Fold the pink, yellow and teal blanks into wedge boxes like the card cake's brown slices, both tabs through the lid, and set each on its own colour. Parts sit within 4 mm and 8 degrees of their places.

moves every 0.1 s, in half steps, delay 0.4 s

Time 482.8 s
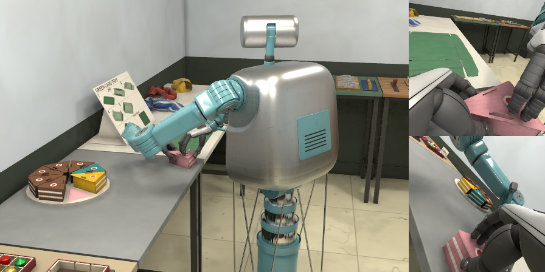C519 R484689750468594487412466467035t514522625i521572625m504571626e582668799 L469696759570567478476493403031t513479625i521432625m504434625e449651680

R578462538513496505500t503483497i500517497m500517499 L507496497511502530500t501508500i500491500m500488500
R566480563524494509500t502483494i500517494m500517495 L507498497511502530500t501512500i500486500m500484500
R556492583532492512500t500483493i500517491m500514493 L509496496511502530500t501513500i500485500m500484500
R552498589536492513500t500485492i500514491m500512492 L509496496511502530500t501508500
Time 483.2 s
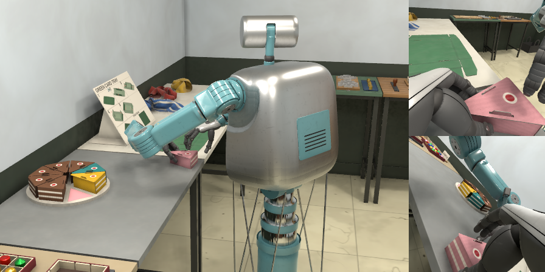C519 R492683750468594488412465467069t512506624i521589626m504590625e589667803 L470696758565573479476494403033t514480625i521430625m504433626e448650676

R551498587536492513500t501491494m500509494 L508498494511502530500
R551500587534492514500t500496496i500504497 L509498496511502530500
R549500588533492512500 L509498496511502530500
R549502588533492512500 L509498496511502530500
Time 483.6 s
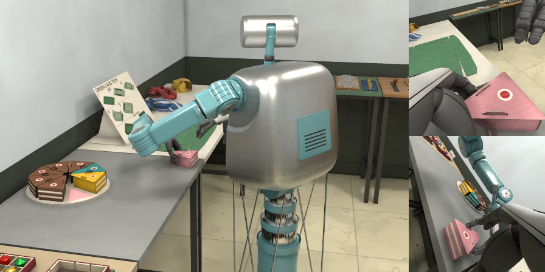C519 R507677761462593499415465460096t515484621i521610622m504611623e605660812 L471696758546588485476496403055t514489625i521419626m504419626e447647671

R549502588534494514500 L508498494511502530500
R550500590534494514500 L511498495511502530500
R550500590534492514500t502499500 L509498496509502525500
R550502590536492513500
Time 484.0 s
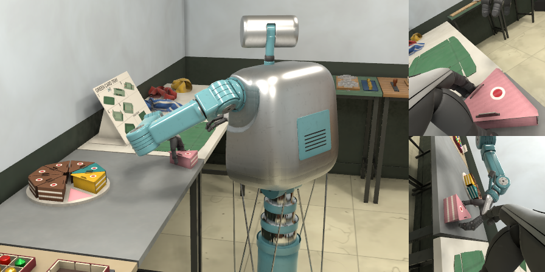C519 R518676783451585522423470444096t516475615i521621615m504621616e625647817 L472696757522597492475498403068t515495625i521412626m504412626e446645667

R547502582532494512500
R538500567526494510500
R528500555521494508500
R525502552520496506500
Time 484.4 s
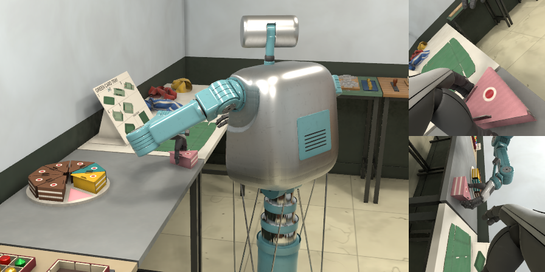C519 R528675803441571538429477434096t514473614i521621614m504622616e642633816 L473695756501600500474500404068t515495625i521412626m504412626e447645664

R532500564524496509500
R541502574527494512500
R543504575529494511500
R541504569528494510500
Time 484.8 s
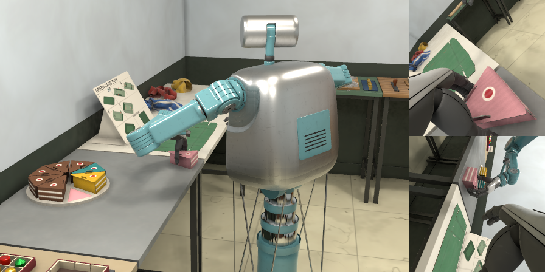C519 R536675818434557548434486426096t515473614i521621614m504622616e649622814 L473695756500600500474500404068t515495625i521412626m504412626e447645664

R530502550520496506500
R512500523
R502500506
hold
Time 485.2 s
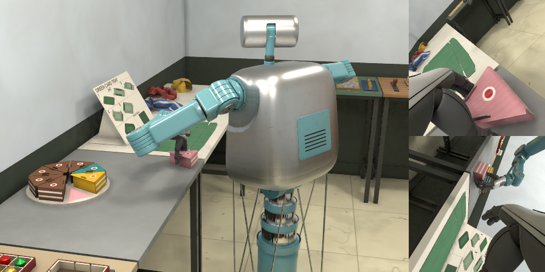C519 R543675833428541555438495422096t515473614i521621614m504622616e652617813 L473695756500600500474500404068t515495625i521412626m504412626e447645664

R500500500 Lt500501500m500501500
L502500499500498500500t500495500i500506500m500506500
L504500500500494500500t500490500i500511500m500512500
L504500500500492500500t500490500i500511500m500512500
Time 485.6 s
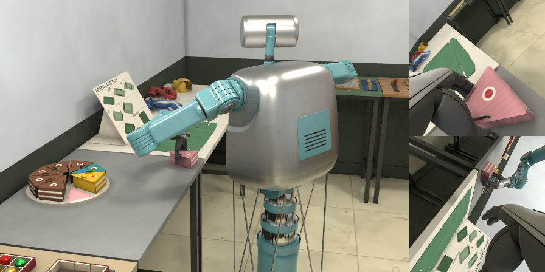C519 R547675840425534557439500421096t515473614i521621614m504622616e653617812 L473695756500600500474500404068t515495625i521412626m504412626e447645664

Lt500490500i500512500m500512500
Lt500490500i500512500m500513500
Lt500490500i500512500m500508500
Lt500503499i500500499m500506499
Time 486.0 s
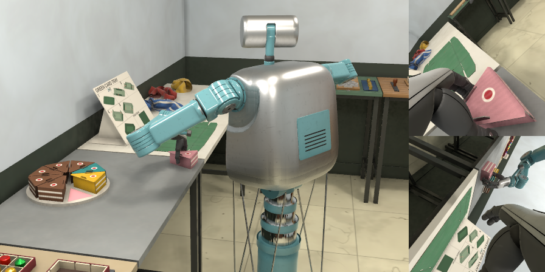C519 R547674840426534557439500421096t515473614i521621614m504622616e653617812 L474695756500600500476500403055t515489625i521419626m504420626e447645664

Lt500498499i499505499m500501499
L499492498t501493499i499507498m500502499
L500476500t501489499
L500464500i500507499e490480502
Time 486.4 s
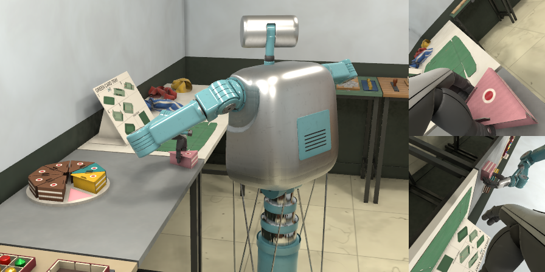C519 R547674840426534557439500421096t515473614i521621614m504622616e653617812 L474695756500600500478500403040t515484625i522427627m504432626e447646664

L500462500m500502499
L500472500
hold
hold
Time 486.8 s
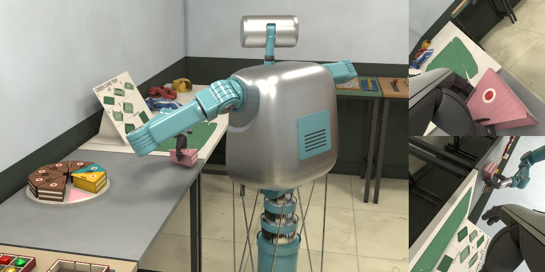C519 R547675840426534557439500421096t515473614i521621614m504622616e653617812 L474693756500600500477500403039t515484624i521428626m504432625e447645664

hold
B498503501
B493512504
B485523507
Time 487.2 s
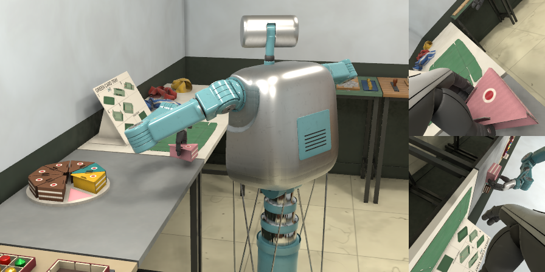C519 R547675840426534557439500421096t515473614i521621614m504622616e653617812 L474687756500600500478500403039t515484624i521427626m504432625e445642665

B478533510
B472542513
B469548515
B467551516
B467551516
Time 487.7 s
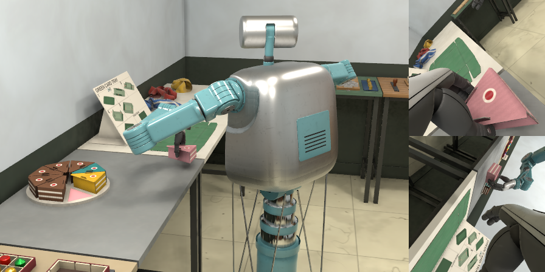C519 R544675835425534556440499420096t515473614i521621614m504622616e650617807 L472687750500600499479499402039t515484624i521427626m504432625e444642658

B468548515
B471543513
B476535511
B483526508
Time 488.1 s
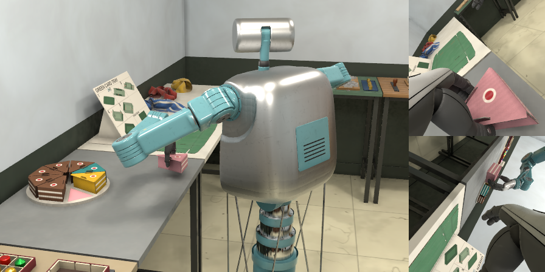C519 R531675809422534553443500418096t515473614i521621614m504622616e639617788 L463687722500600500483500401039t515484624i521427626m504432625e439642629

B490516505
hold
hold
hold
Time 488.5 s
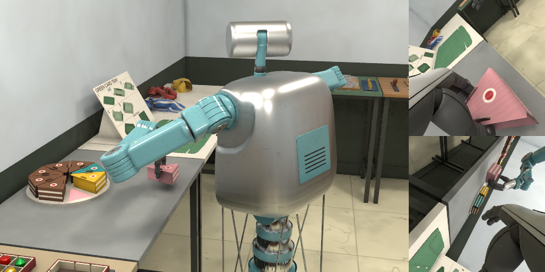C519 R521674785420534550447500415096t515473614i521621614m504622616e629617768 L456687695500600500487500401039t515484624i521427626m504432625e436642601

hold
hold
hold
hold
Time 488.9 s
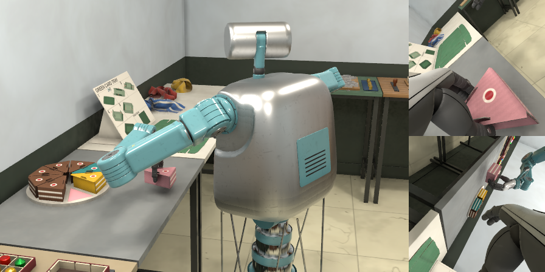C519 R519675780420534549448500415096t515473614i521621614m504622616e627617764 L455687689500600500488500401039t515484624i521427626m504432625e436642595

L475500483500510500500
L448500466500522500500
L430498454500528500500
L424498450500532500500
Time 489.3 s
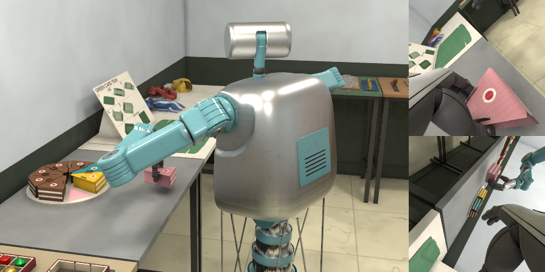C519 R519675781420534549448500415096t515473614i521621614m504622616e627617764 L455687690500600500488500401039t515484624i521427626m504432625e436642595

L419500448500534500500
L418500446500534500500
L420500445500534500500
L420500447500534500500
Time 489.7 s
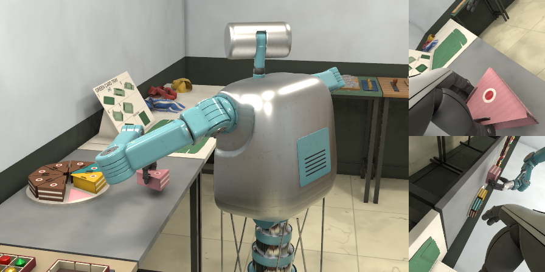C519 R519674780420534549448500415096t515473614i521621614m504622616e627617764 L448687685500600500478500403039t515484624i521427626m504432625e435637589

L420500447500534500500t500491499m500502500
L419500448500534500500
L419500448501534502500
L419500450499534503500
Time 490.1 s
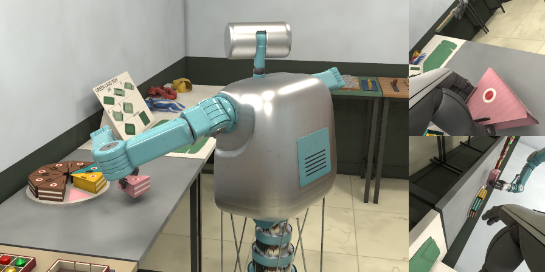C519 R519675780420534549448500415096t515473614i521621614m504622616e627617764 L429687671500600500452500412039t515484624i521427626m504432625e436632585

L419502454502534506500
L423504468508530508500
L437506501520518515500
L455508532527508521500
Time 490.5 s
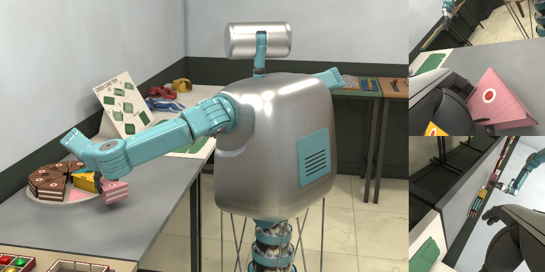C519 R519675780420534549448500415096t515473614i521621614m504622616e627617764 L414687661501600500435501424039t515483624i521427626m504432626e434633588

L470514541521502517500
L478518536510500509500
L486518523
L494516511
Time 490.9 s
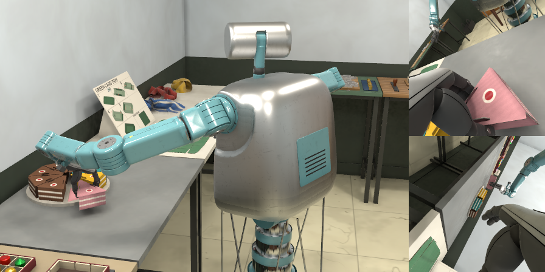C519 R519675780420534549448500415096t515473614i521621614m504622616e627617764 L397687653498600506420502441039t515483624i521427626m504432626e432633598

L497510503
hold
L500500500
hold
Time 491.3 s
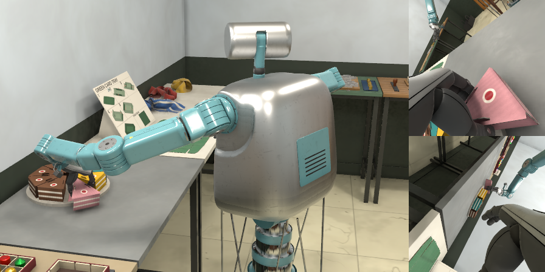C519 R519675780420534549448500415096t515473614i521621614m504622616e627617764 L391691662489598519418502442039t515483624i521427626m504432626e432636603

Lt501494499i500506499
Lt500498500i500502500m500501500
Lt500501500i500499500m500499500
L500498500t500501500i500498500m500498500
Lt500502500i500498500m500497500
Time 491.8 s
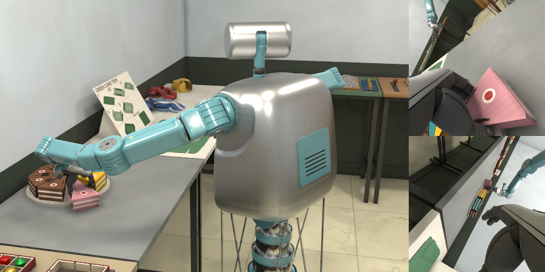C519 R519675780420534549448500415096t515473614i521621614m504622616e627617764 L390692662488598519418501442039t515484624i521427626m504432626e432636604

Lt500502500i500498500m500497500
Lt500505500i500494500m500493500
Lt500510500i500489500m500485500
Lt501508500m500486500
Lt501504500m500490499
Lt501500500i500498499
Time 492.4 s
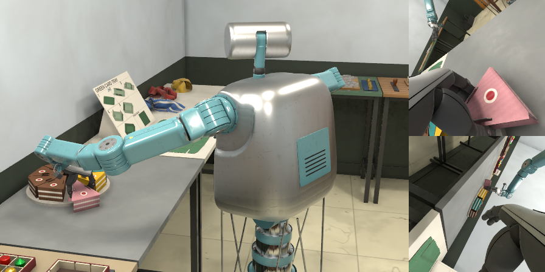C519 R519675780420534549448500415096t515473614i521621614m504622616e627617764 L390692662488598519418501442045t514486624i521425626m504429626e432636604

hold
Lt500499500
hold
L500498500
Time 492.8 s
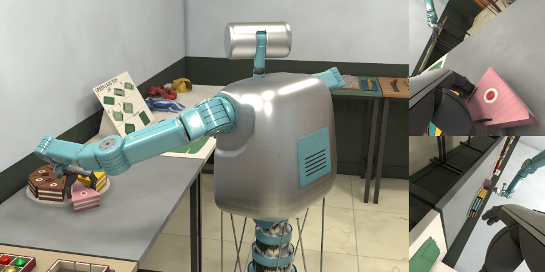C519 R519675780420534549448500415096t515473614i521621614m504622616e627617764 L390692662488598519418501442064t515494624i521415626m504415626e432636604

L500496500
L501494497e497490493
L501490497
L501486497
L504474494
L507464486503502503500
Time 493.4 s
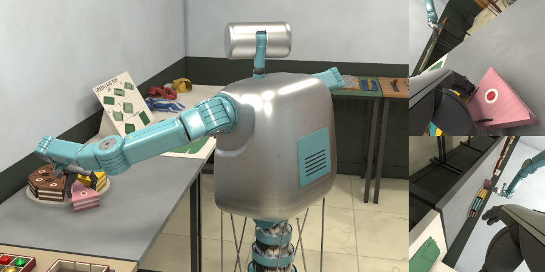C519 R519675780420534549448500415096t515473614i521621614m504622616e627617764 L390691662488598519418501442064t515493624i521414625m504414625e431636604

L520472465514508511500
L534490442524516520500
L541504428531520526500
L541514430533522525500
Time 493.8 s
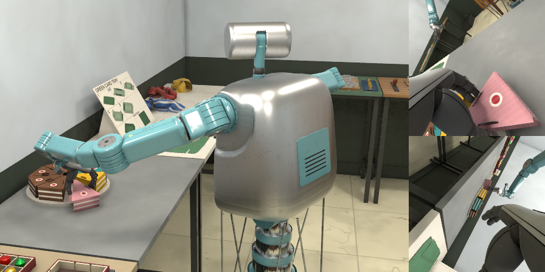C519 R519675780420534549448500415096t515473614i521621614m504622616e627617764 L391687661488597519418501442064t515493624i521414625m504414625e431634601

L533526446526518519500
L522538464516512513500
L511546480509506507500
L504544489504504505500
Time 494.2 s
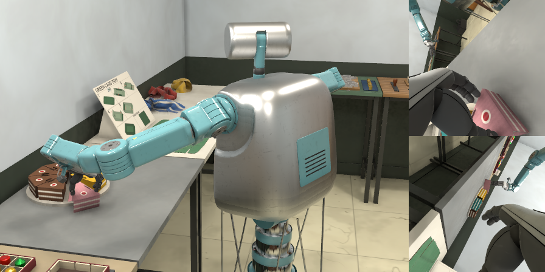C519 R519674780420534549448500415096t515473614i521621614m504622616e627617764 L397685652478591534413498450064t515493624i521414625m504414625e437630581

L502528495
hold
hold
hold
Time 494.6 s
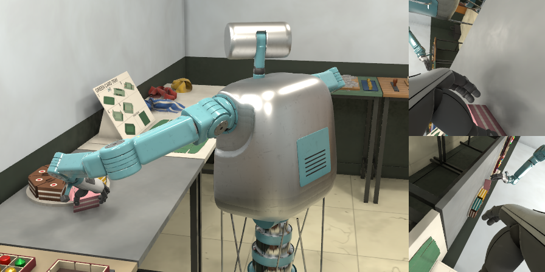C519 R519675780420534549448500415096t515473614i521621614m504622616e627617764 L402693644472582549409494458064t515493624i521414625m504414625e442626570

hold
hold
L501500502
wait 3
L492500508
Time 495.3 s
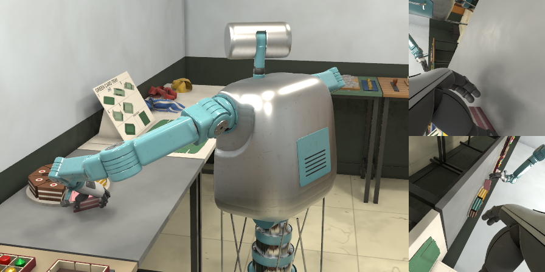C519 R519674780420534549448500415096t515473614i521621614m504622616e627617764 L402695643472582549409493459064t515493624i521414625m504414625e442627570

L486498517500498500500
L483496521
L485492520
L486492519
L487490521
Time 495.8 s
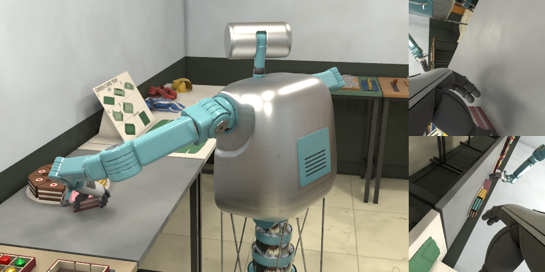C519 R519674780420534549448500415096t515473614i521621614m504622616e627617764 L402695644472582549409493459064t515493624i521414625m504414625e442628571

L487490521
L488490523
L488494523e491504519
L488496523e490504522
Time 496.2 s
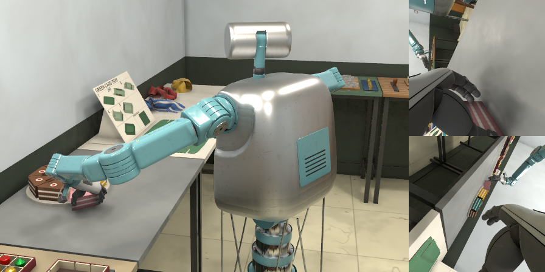C519 R519674780420534549448500415096t515473614i521621614m504622616e627617764 L398694648471582549409493458064t515493624i521414625m504414625e441631575

L489498524
L489500524
L489500524
L489500524
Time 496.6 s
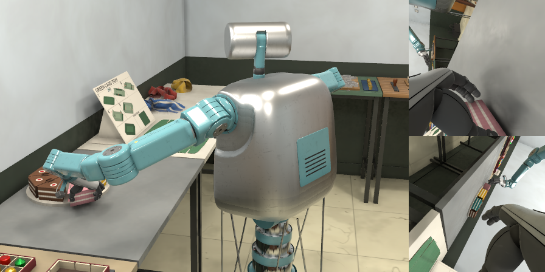C519 R519675780420534549448500415096t515473614i521621614m504622616e627617764 L396692652471582549409493458064t515493624i521414625m504414625e439633579

L490500522
L491500519
L492500512500502500500
L495500509
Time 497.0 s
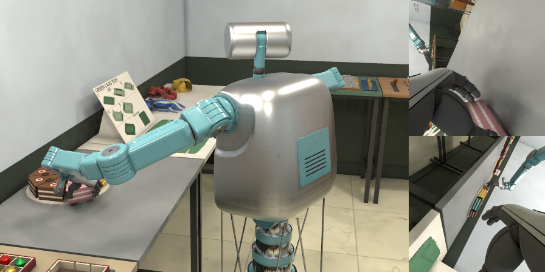C519 R519675780420534549448500415096t515473614i521621614m504622616e627617764 L393691658471582549409493458064t515493624i521414625m504414625e437635584

hold
hold
hold
L513492479t500505500i500494500m500495500
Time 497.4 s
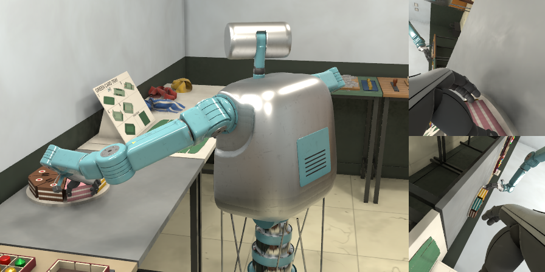C519 R519675780420534549448500415096t515473614i521621614m504622616e627617764 L391692662472582549409493459064t515493624i521414625m504414625e436637589

L525478457t500511500i500489500m500489500
L530452448t500515500i500487501m500484500
L529432452t500515498i500486499m500485500
L527420456m500490500
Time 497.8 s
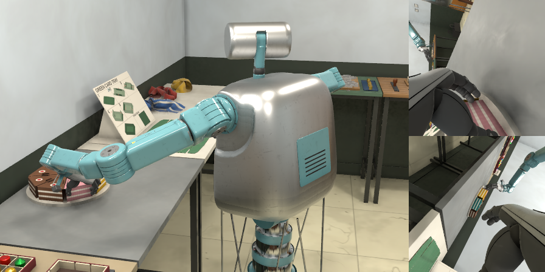C519 R519675780420534549448500415096t515473614i521621614m504622616e627617764 L391691662472582549409493459064t515493624i521414625m504414625e435637590

L524422459t500504499
L516450476i500498499
L505482491
hold
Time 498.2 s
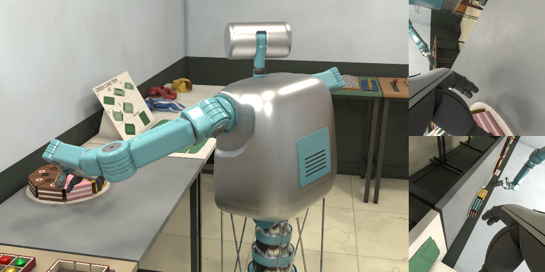C519 R519674780420534549448500415096t515473614i521621614m504622616e627617764 L396682653471582549409493459094t515508624i522399626m504398625e439629577

hold
hold
hold
hold
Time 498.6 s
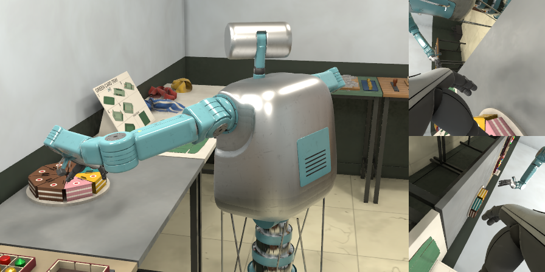C519 R519674780420534549448500415096t515473614i521621614m504622616e627617764 L400671647471582549409493459096t515512623i522395624m504394625e441621570

hold
hold
hold
hold
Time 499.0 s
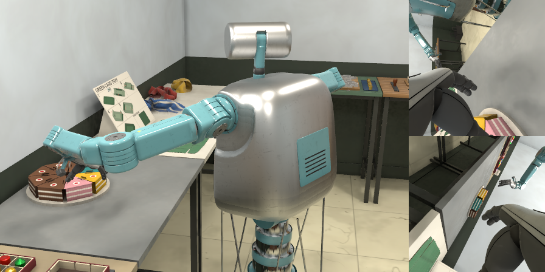C519 R519675780420534549448500415096t515473614i521621614m504622616e627617764 L400672647472582549409493459096t515512623i522394624m504394625e441621570

hold
hold
hold
hold
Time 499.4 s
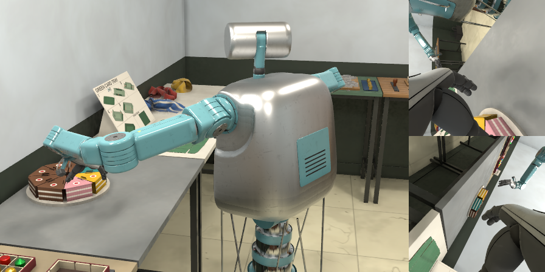C519 R519674780420534549448500415096t515473614i521621614m504622616e627617764 L400672647472582549409493459096t515512623i522394624m504394625e441621570

done
